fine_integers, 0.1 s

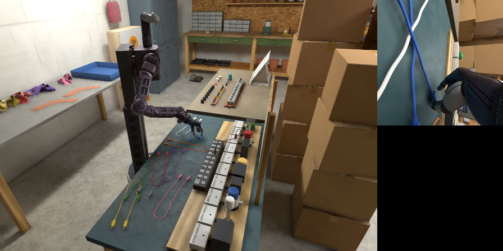R 357 -391 22, 19 -63 -76, 96 28 0, 15, tips 13 21 105, 13 59 106, 5 37 62, -9 34 55, -18 33 50. Base. Camera 190 -1668 838, 7 86 -50, 100 -9 -2
35659,-39090,2231,15041,20118,-5588,1457,1258,2074,10454,1270,5898,10574,518,3685,6241,-881,3378,5533,-1776,3326,5001,0,0,0

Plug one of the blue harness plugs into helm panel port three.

35750,-39569,1001,15039,20123,-5572,686,1265,2535,10423,1270,5198,10574,483,3638,6232,-897,3385,5544,-1744,3325,5004,9,10,0
